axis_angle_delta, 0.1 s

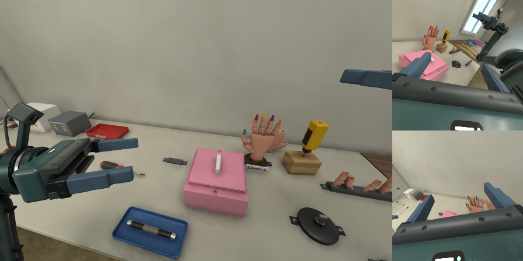R 381 -309 420, 93 36 -7, 36 -93 -8, 110. L 318 117 298, 28 -96 -7, -93 -29 23, 110. Base. Camera 119 -1 475, 85 -1 -53, -1 -100 0

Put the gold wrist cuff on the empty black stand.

right position: 0.0 0.0 0.0
left position: 2.3 1.0 -1.1; rotation: 0.38 0.37 0.85 5.3; gripper: 9.5
base: 0.0 0.0 0.0
